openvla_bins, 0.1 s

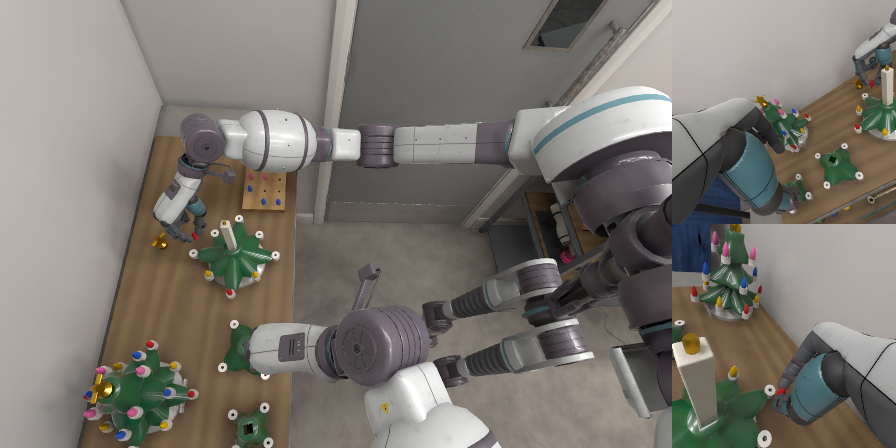R -353 23 927, 3 59 81, -78 52 -35, 1, tips 21 42 153, 24 71 155, 9 56 78. L -86 216 624, -10 46 88, 99 2 11, 35, tips 22 -20 153, 22 -96 154, 8 -55 93. Base. Camera 995, 10 -45 -88

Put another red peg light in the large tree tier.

125 135 131 128 127 127 0 128 128 128 128 128 128 128 128 128 128 128 128 128 128 128 76 128 128 128 128 128 128 128 128 128 128 128 128
